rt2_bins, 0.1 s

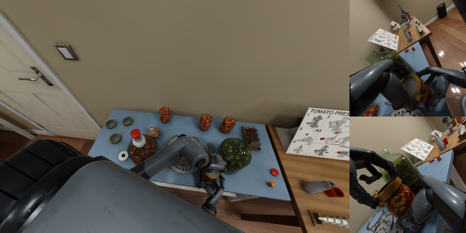R 333 -71 57, 78 59 -21, 60 -80 0, 71, tips 16 0 124, 27 87 125, 6 88 125, -14 43 57. L 336 -65 132, 0 0 -100, -55 83 -1, 67, tips 17 -4 124, 27 -88 125, 6 -88 125, -13 -40 67. Base. Head 25 53. Camera 117 31 770, 55 25 -80, 42 -91 0

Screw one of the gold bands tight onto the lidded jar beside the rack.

0 128 128 128 128 128 128 106 128 128 128 128 128 128 128 128 128 128 128 128 128 128 128 130 129 112 116 129 116 127 127 134 128 128 134 127 128 128 126 128 128 128 128 128
